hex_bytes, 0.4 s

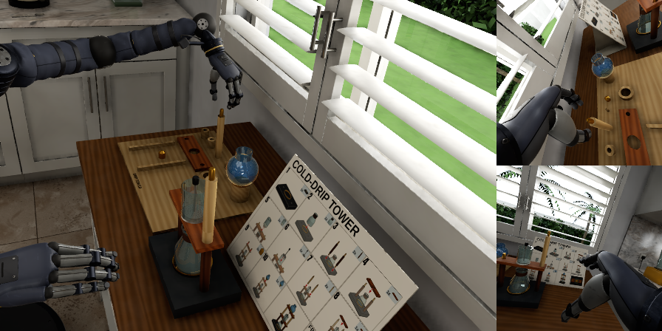R -199 522 469, 48 73 49, 82 -57 5, 96, tips 15 -12 123, 21 106 124, 4 106 125, -13 107 122, -28 104 102. L -17 589 1250, 0 100 0, -78 0 62, 51, tips 15 -14 125, 24 -80 125, 7 -80 126, -10 -40 66, -22 -39 60. Base. Camera 1562, 6 55 84, 99 -10 0

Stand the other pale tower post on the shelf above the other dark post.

80080080080080080000080080080080080080080080080080080080080080080080280FA1480A818802A498017E4804800847801800845803800800800800800800800800800
